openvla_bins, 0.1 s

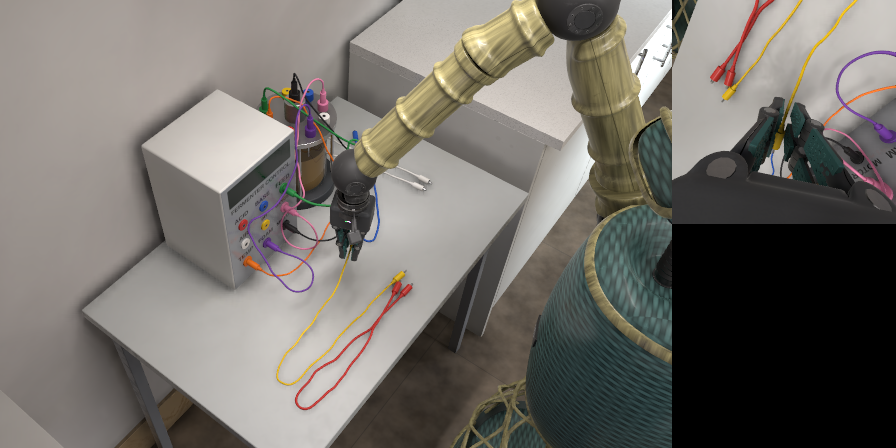R 31 46 1494, -1 61 79, -97 -20 14, 12. Base. Camera 1283, 2 -65 -76

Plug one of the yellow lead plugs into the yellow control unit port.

122 129 122 129 107 104 1 128 128 128
